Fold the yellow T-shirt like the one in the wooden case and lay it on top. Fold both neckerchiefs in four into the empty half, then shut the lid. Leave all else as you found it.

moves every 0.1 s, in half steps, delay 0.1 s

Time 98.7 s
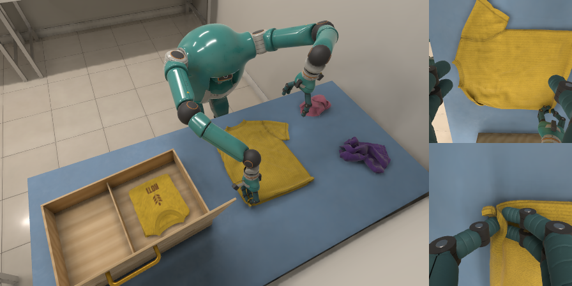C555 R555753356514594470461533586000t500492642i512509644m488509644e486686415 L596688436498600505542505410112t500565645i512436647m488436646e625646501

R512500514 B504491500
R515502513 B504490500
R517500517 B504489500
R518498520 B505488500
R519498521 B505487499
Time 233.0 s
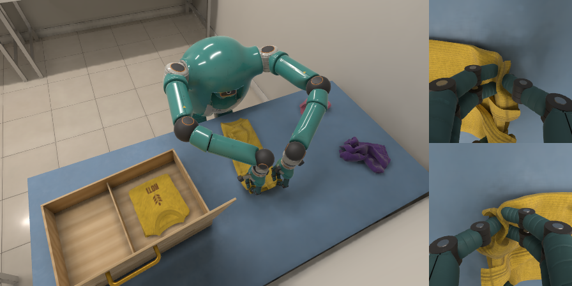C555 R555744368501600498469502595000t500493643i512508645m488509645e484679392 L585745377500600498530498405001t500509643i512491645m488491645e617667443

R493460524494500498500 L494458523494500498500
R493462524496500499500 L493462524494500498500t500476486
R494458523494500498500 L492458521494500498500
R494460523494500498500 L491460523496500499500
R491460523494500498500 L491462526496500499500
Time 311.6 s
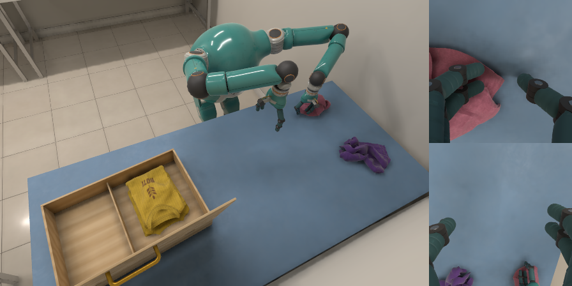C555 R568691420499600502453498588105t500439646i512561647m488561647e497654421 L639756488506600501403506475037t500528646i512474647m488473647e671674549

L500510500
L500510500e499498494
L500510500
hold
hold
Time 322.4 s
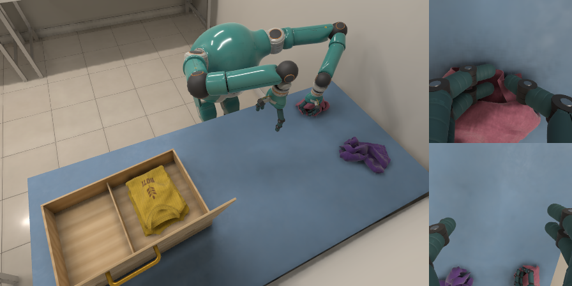C555 R567691420499600502453498588105t500439646i512561647m488561647e497654421 L646758489502600500400502508010t500514642i512487644m488486644e671674555

Lt500504502i500498501m500498501
Lt500507503i500494502m500494502
Lt500509503i500491502m500492502
Lt500509503m500492503
Lt500509502m500493502
Lt500503501i500500501m500497501
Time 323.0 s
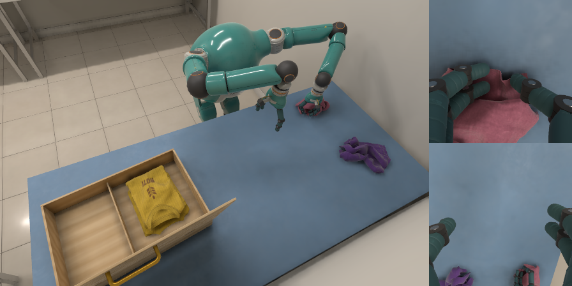C555 R567691420499600502453498588105t500439646i512561647m488561647e497654421 L646757489502600500400502508025t500521645i512478646m488480646e671674555

Lt500497500i500503500m500502500
Lt500492498i500507498m500506498
Lt500488496i500510497m500510497
Lt500488496i500510497m500510497
Lt500489496i500509497m500509497
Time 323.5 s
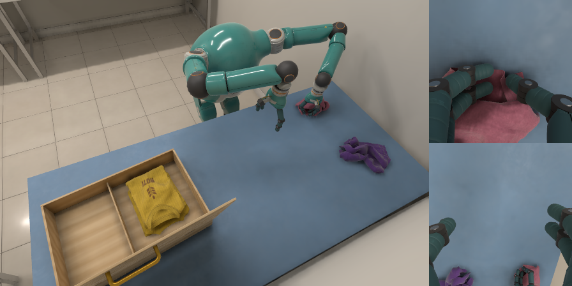C555 R568691420499600502453497588105t500439646i512561647m488561647e497654421 L646758489502600500400502508006t500511641i512487644m488487644e671674555

Lt500494499i500505499m500505499
Li500504500m500504500
L500502500t500500501i500501501m500502501
Lt500498500i500502500m500504500
Lt500498500i500501500m500503500
L500504500t500494498i500504499m500506498
Li500504499m500507498
L500506500t500488494i500509497m500512496
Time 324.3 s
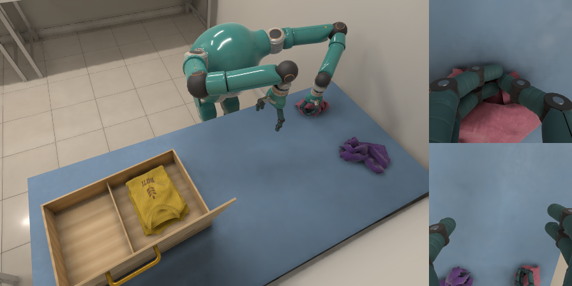C555 R567691420499600502453498588105t500439646i512561647m488561647e497654421 L646758489502600500400502508000t500505641i512495643m488491644e671674555

Lt500487494m500512496
L500506500t500482490i500512494m500516493
L500508500t500481488i500512493m500517492
Lt500481488i500513493m500518492
hold
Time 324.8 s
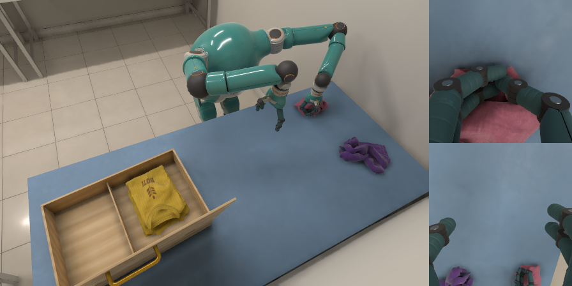C555 R567691420499600502453498588105t500439646i512561647m488561647e497654421 L646758489502600500400502508000t500503641i512499642m488493644e671674555

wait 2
L502496501
L500484503
L500474500
L500470500
L500472500
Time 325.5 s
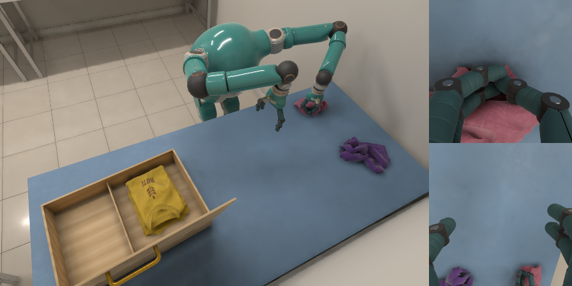C555 R568691420499600502453498588105t500439646i512561647m488561647e497654421 L646753490502600500400502508000t500503641i512499642m488494644e670673556

L500472500
L500470500e497486505
L500472500e497484508
L500472500
L500474500
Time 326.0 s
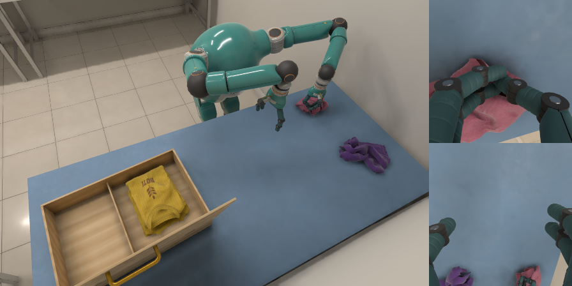C555 R567691420499600502453498588105t500439646i512561647m488561647e497654421 L646746490502600500400502508000t500503641i512499642m488494644e670670558

L500484500
hold
hold
hold
R495500497502500497500 L499478494497498500500
R490500493504500491500 L498456489494496501500
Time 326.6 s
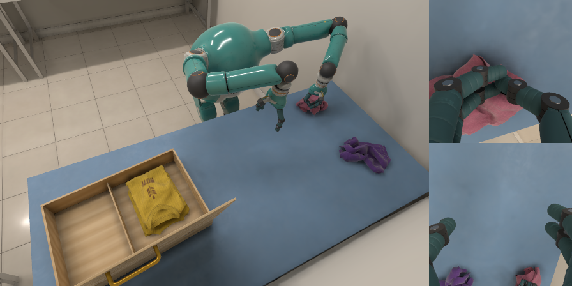C555 R567691420500600503453497588105t500439646i512561647m488561647e496654421 L646742489502600499400502508000t500503641i512499642m488494644e669669559

R487500491505500489500 L496446485493494500500
R487500491504500491500 L496448485493494500500
R487502491506500492500 L498450486494494501500
R487500491507500490500 L498450486494494501500
R487500491505500489500 L498448486494494498500
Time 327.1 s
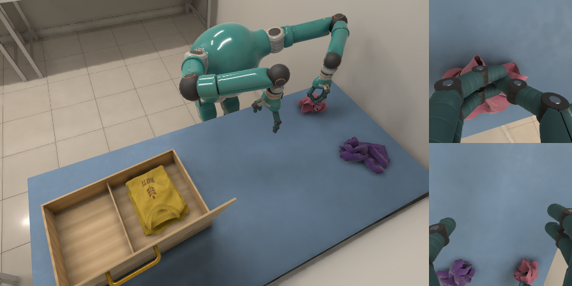C555 R564691418509599508453497588105t500439646i512561647m488561647e488657419 L645728485502600493400502502000t500502641i512498642m488494644e668666560

R487500491504500491500 L498448486494494498500
R489500492504502491500 L497448488494494501500
R489500492507502490500 L497448488494494501500
R487502491507500490500 L498450486493494500500t500482489
R487502491504500491500t500499500 L496450485493494500500e495484497
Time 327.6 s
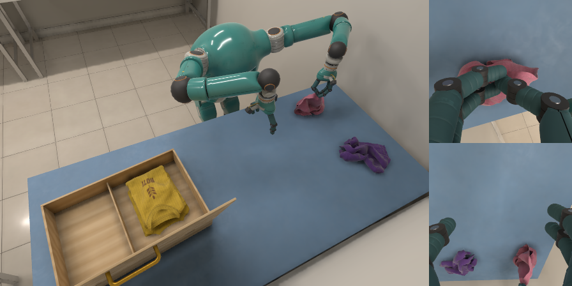C555 R561691415518597513453497588105t500439646i512561647m488561647e481659419 L644714481503599487400503496000t500502641i512498642m488494644e668663559

R489500492504500491500 L491450481491494499500e494482491
R487500491504500491500t500498500i500501500m500502500 L486450475490494497500i500513493m500518491
R488500489504500491500 L483452473488494499500t500482488
R487500488506500492500i500502500 L483452473488494499500
R487500491506500492500 L484452474488494499500
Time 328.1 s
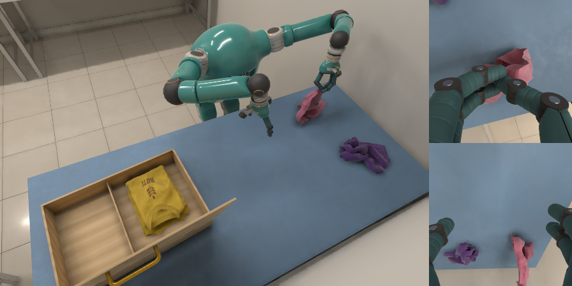C555 R558691413526595517453498588109t500436646i512562647m488562647e474662419 L641700474505597478401503490000t500502641i512498642m488494644e666659555

R487500491504502491500t500499500i500502500m500501500 L484454474490496497500
R487502491504502491500 L483454473490496497500
R485502490504500491500t500498500m500502500 L483452473487494498500
R487500488504500491500 L484452471487494498500
R485500490506500492500i500502500m500502500 L484452471488494499500e491478479
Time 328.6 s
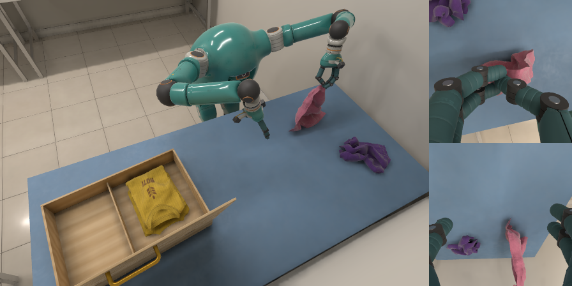C555 R554691410535592520453498589113t500434646i512564647m488564647e467664420 L637687467509594467401504484000t500502641i512498642m488494644e665655549

R487502491506500492500 L483452473488494499500e488476479
R488500489505502489500t500499500 L484452474488494499500
R488502489504502491500 L484454474490494497500
R487500491504500491500t500499500i500501500m500501500 L483452473488494496500
R487502491504500491500t500499500 L483452473487494498500
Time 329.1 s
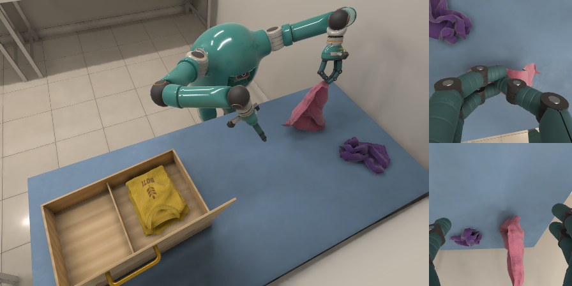C555 R551691407543587524454498589116t500433646i512566647m488566647e462667421 L632674459513590458402503478000t500502641i512498642m488494645e662649542

R487500488504500491500t500499500i500501500m500502500 L483452473488494499500
R487500488506500492500t500499500 L483452473488496499500
R487502491506500492500t500499500i500501500 L483454473490496497500
R490502493504502491500t500499500 L481458474488494496500t500482489
R490500493504502491500t500498500i500502500m500501500 L479462475488494496500
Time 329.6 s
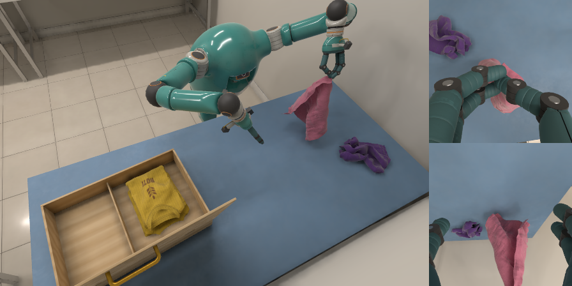C555 R548691405550582528454498589120t500431646i512568647m488568647e457669423 L627661451516585449404502473000t500502641i512498642m488494645e657644535

R492500494504500491500 L476462475488494496500e480476480
R493500493504500491500i500502500m500502500 L476462475488494496500e477474481
R493502493504502491500t500499500 L476464475488494496500
R492502494504502491500t500499500i500501500 L479466475491494496500t500482488m500519490
R492500494504502491500m500501500 L477464474491494496500i500514493
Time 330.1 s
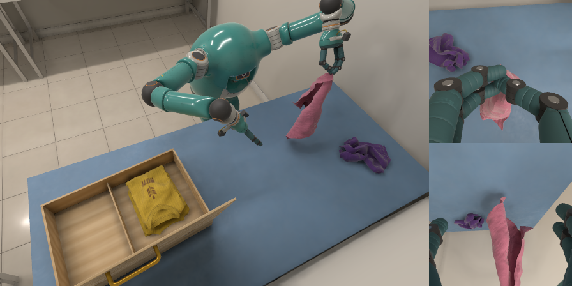C555 R546691403557576530455499589125t500429645i512570647m488570647e453670424 L621651444522578442406503467000t500501641i512498642m488494645e651638529

R492500494504500491500t500499500i500501500m500501500 L476464475488494496500
R493502493506500492500t500499500m500501500 L476464475488494496500
R495500494506502492500t500498500i500502500m500501500 L476464475488494496500
R493500493504502491500i500501500m500501500 L477464474488494496500
R492502494504500491500i500501500m500502500 L477464474489494495500
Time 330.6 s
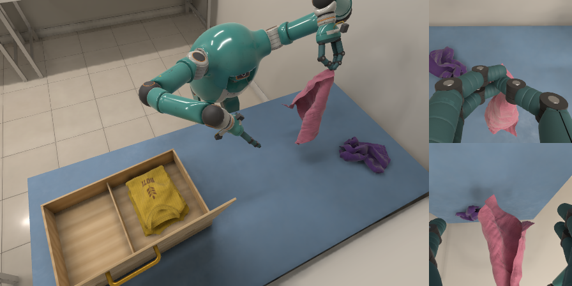C555 R544691401564570533456498590126t500426645i512573647m488572647e450672425 L615641437529571435408502462000t500501641i512498643m488494645e644633523

R492502494504500491500t500499500m500501500 L477464477489494495500
R493502493503502492500t500499500i500501500m500501500 L477464477488494496500
R492500494503502492500t500499500i500501500 L477464474488494496500
R493502495504500491500 L477466477491496496500
R496500495 L486480485494498498500
